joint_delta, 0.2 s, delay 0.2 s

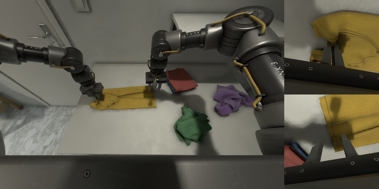R joints 101 8 -111 93 -71 10 172, 522 -76 76, 0 0 -100, -4 100 0, 46. L joints 103 36 -127 110 -58 2 -18, 486 281 25, 0 -2 -100, 4 -100 2, 4. Torso joints 667. Base. Head 0 54. Camera 124 0 573, 58 0 -81, 0 -100 0

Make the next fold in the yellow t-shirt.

R495499499498502495500500 L494504499498505495494497 B500500500 E500500
